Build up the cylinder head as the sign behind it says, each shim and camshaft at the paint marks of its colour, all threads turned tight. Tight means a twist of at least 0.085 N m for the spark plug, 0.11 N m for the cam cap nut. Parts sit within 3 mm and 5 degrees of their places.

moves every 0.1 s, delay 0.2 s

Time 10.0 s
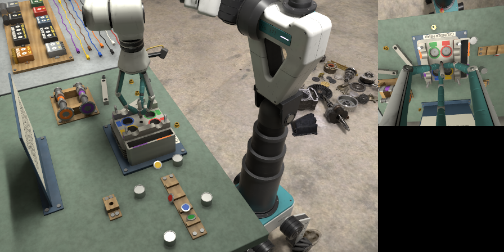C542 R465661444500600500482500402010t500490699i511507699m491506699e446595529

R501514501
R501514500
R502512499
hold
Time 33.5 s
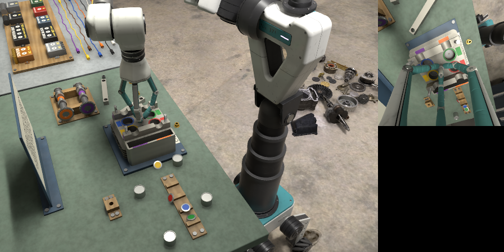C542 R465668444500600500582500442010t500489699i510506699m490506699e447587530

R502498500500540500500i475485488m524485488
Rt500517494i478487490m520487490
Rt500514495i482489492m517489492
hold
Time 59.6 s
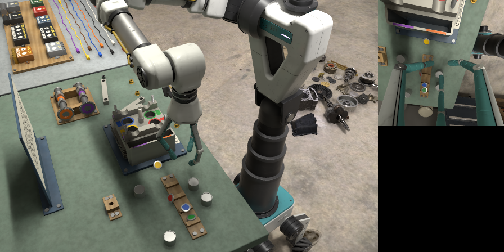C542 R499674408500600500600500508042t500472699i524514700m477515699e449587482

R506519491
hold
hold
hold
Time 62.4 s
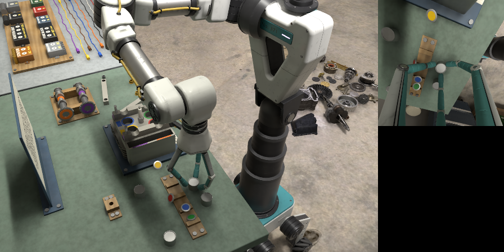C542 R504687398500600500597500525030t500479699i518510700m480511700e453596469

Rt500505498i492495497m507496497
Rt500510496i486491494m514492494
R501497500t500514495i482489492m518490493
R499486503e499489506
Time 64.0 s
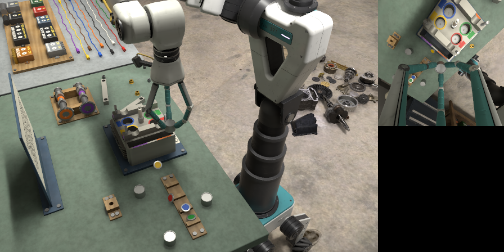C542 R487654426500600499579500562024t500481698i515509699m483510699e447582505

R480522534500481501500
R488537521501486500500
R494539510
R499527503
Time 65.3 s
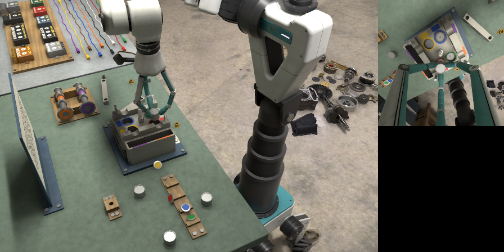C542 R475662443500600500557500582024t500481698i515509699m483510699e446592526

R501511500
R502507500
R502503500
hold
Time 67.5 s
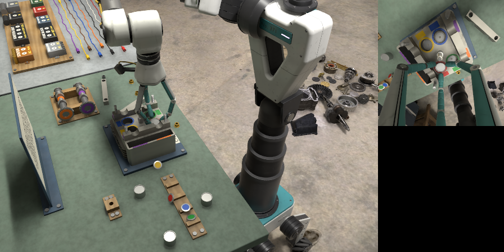C542 R475669443500600500557500582030t500478699i518510700m481511699e445595526

R500444486t500499501i501501500
R498450470i501501500
R495463454
R494485442
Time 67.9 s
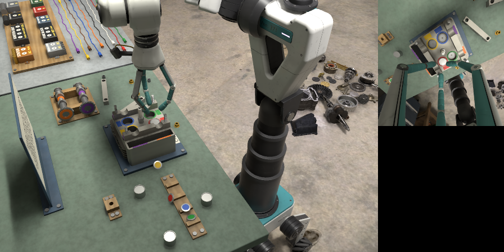C542 R475654440500600500557500582033t500477699i520511700m480512700e446588525

R493504437
R493521438
R493531441499501501500e502512451
R493538444e503516454
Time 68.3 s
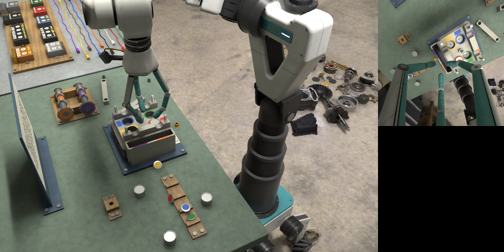C542 R472650422501600501557499582034t500477700i520512700m480512700e446584508

R494542448e504518455
R495546452
R496549458
R497547469
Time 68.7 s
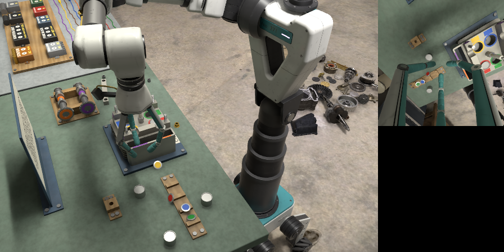C542 R469663403500600501558499582034t500477700i520512700m480512700e447589490

R498542481
R500527491
R501513496
hold
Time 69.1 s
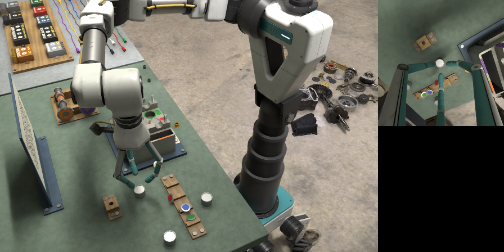C542 R468679392500600500558499582034t500477700i520512700m480512700e449597479

hold
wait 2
R501501500t500495500i504502500m496502500
R501504500
R501508500
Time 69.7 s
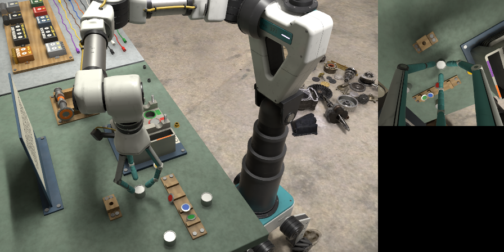C542 R468681392500600500558500582034t500477700i520512700m480512700e449599478

R501511500
R502513500
R502513500
R502509499
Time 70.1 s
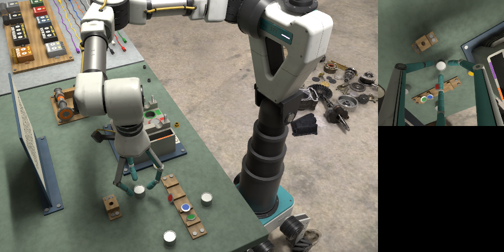C542 R467683392500600500558500582043t500472700i524514700m476514700e448600478

hold
hold
R501499500
hold
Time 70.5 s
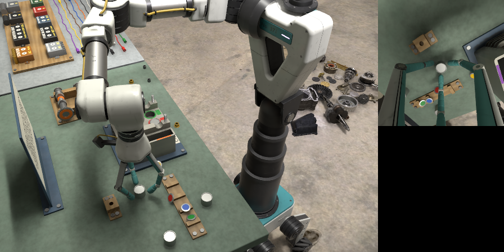C542 R468687392500600500558500582043t500472700i524514700m476514700e448602478

hold
Rt500506500i495497500m504497500
hold
Rt500506500i495497500m505498500
Rt500506500i495497500m505498500
Rt500506500i495497500m505498500
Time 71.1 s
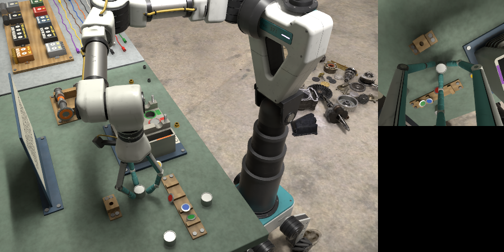C542 R467687392500600500558500582034t500477700i521512700m479512700e448602478

Rt500506500i495497500m504497500
Rt500504498i495498498m504497498
Rt500508497i489494496m511493496
Rt500513495i483490493m517490493
Rt500514495i482489493m518489493
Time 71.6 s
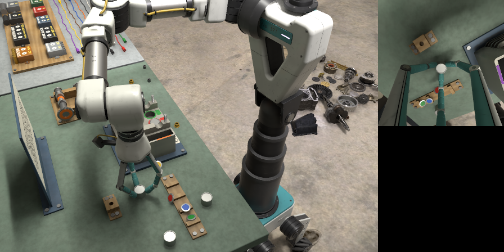C542 R467687392500600500558500582026t500481700i517510700m482511700e448602478

R502492500m518490493
R501480501t500513496
R500465506
R499453513m518489493
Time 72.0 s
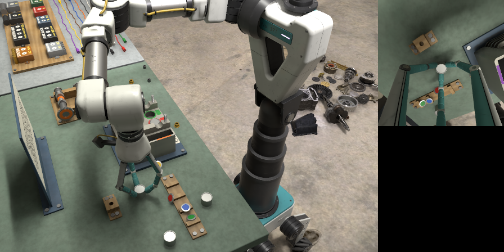C542 R468687392500600500558500582024t500483699i516510699m483510699e448602478

R497447522
R496446530
R494449538
R493454544e495478544
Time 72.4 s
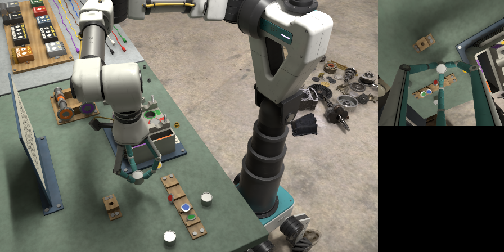C542 R467673395500600499558501582024t500483699i516510699m483510699e448595483

R492457547
R492460550
R491465552501499500500
R491473555
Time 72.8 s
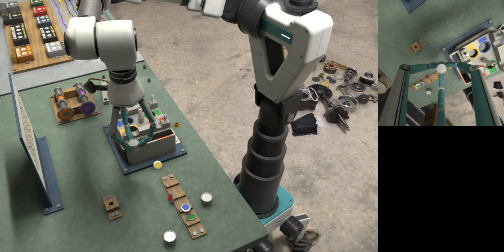C542 R464657410500600499558501582024t500483699i516510699m483510699e446587497

R491492551
R493517542
R496534528
R498540515e498519518
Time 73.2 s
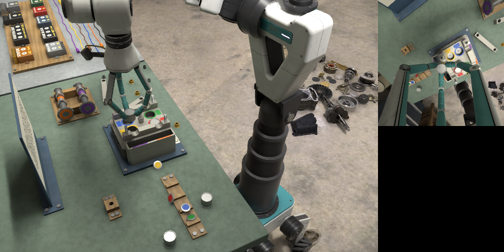C542 R461648428500600499557501582024t500483699i516510699m483510699e446585515

R501532506e499512508
R502518501
R502507500
Rt500512497i481490493
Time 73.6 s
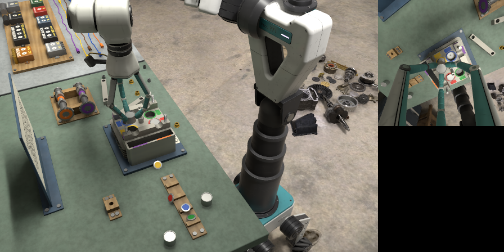C542 R459660435500600500557500582024t500483699i516510699m483510699e445591522

hold
hold
R501501500
R500504500
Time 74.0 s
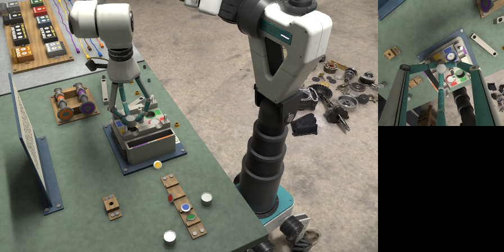C542 R459662435500600500557500582024t500483699i516510699m483510699e445591522

R500509500
R501513500
R501513500
R501511500
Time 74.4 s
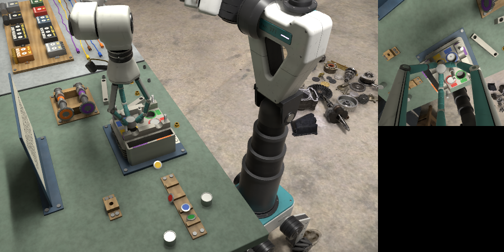C542 R459663435500600500557500582024t500483699i516510699m483510699e445592523

hold
R502503499
Rt500512496i482490493m519491493
hold
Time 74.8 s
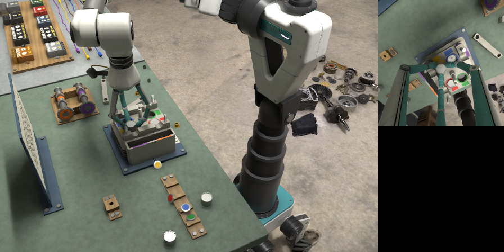C542 R459667435500600500557500582024t500483699i516510699m483510699e445594523

hold
hold
R501502500
R501505500
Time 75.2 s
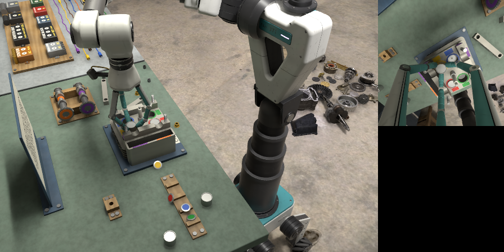C542 R459668435500600500557500582024t500483699i516510699m483510699e445594522

hold
hold
hold
hold
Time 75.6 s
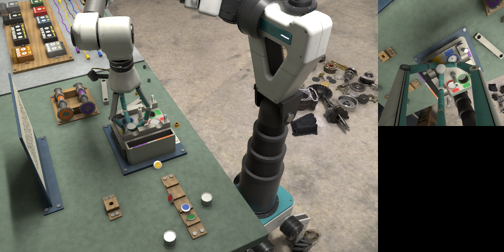C542 R459670435500600500557500582024t500483699i516510699m483510699e445595523

Rt500506498i491495497m509495497
Rt500501500i500500501m500500501
Rt500499500i501500500m499501500
Rt500498500i501501500m499501500
Rt500498500i501501499m498501499
Rt500498500i502501500m498501500
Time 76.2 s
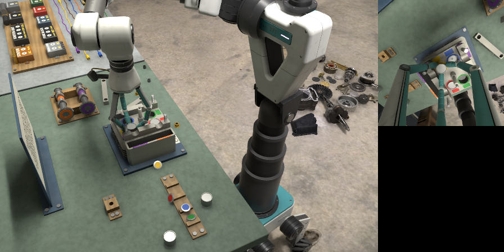C542 R459670435500600500557500582026t500482699i517510700m482511700e445595523

Rt500498500i502501500m498501500
Rm498501500
R502492499m497500500
R502478499
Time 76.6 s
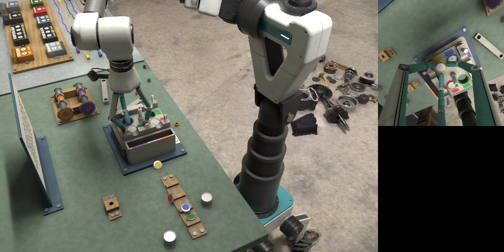C542 R459670435500600500557500582031t500479699i519512700m481512699e444595523

R504462497500502500500m499500500
R507448495500505500500t500499500m501499500
R514444489500510500500
R524448480500514500500t500499500e505471476
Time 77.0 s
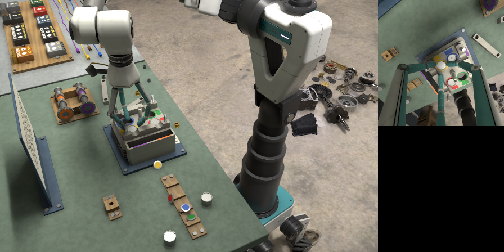C542 R459666435500600500557500582034t500478699i520512700m478512699e445593522

R534464470500517500500
R542486462500519500500
R546506459500519500500
R547519458500519500500
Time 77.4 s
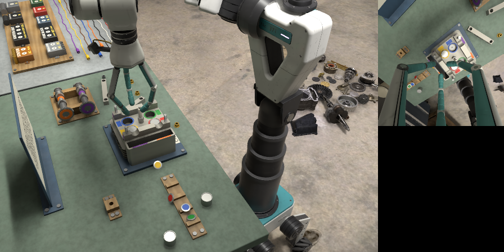C542 R465647429500600500569501573033t500477699i520512700m480512699e446583515

R546525459500519500500
R546527460500520500500e508502449
R546528460500520499500e511503448
R546528460500519500500
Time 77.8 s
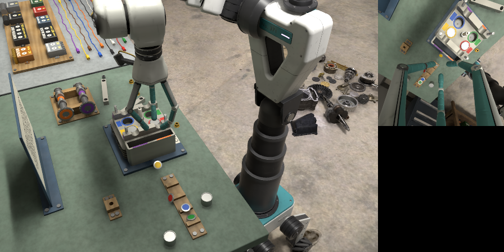C542 R480651415499600500583500555033t500477699i520512700m479512699e448581497

R546529460499519500500
R546530460499519500500
R544532461499520500500
R541535463499519500500
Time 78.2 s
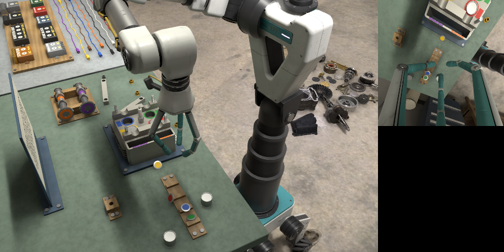C542 R495661401500600501594500535033t500477699i520512700m479512699e452582478

R535536470499516500500
R525536479499511500500
R515529488499507500500
R508518494
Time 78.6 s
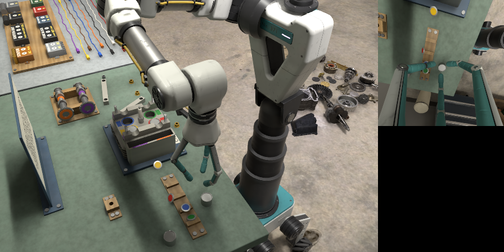C542 R509673389500600501599500514033t500477699i520512700m479512699e459587460

hold
hold
hold
hold
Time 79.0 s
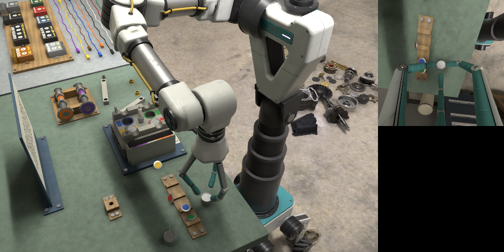C542 R512681385500600500600500508033t500477699i520512700m479512699e461591456

R501501500t500495500i504502499m496502500
R501504500
R501508500i504502500
R501511500
R501513500
